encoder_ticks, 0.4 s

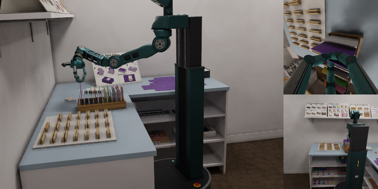R joints 35 64 50 71 -105 127, 605 -163 195, 3 50 -87, -61 -68 -41, 0, tips 0 -6 151, 6 3 151, -8 5 153. Torso joints 579. Base. Camera 860 1822 603, -32 -91 -26, -94 34 -4
2441,2773,2612,2854,848,3493,0,0,-6,151,6,3,151,-8,5,153,579,0,0,2048

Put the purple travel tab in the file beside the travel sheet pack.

2441,2744,2588,2840,865,3441,33,0,17,134,-23,-14,124,25,-15,122,579,0,0,2048
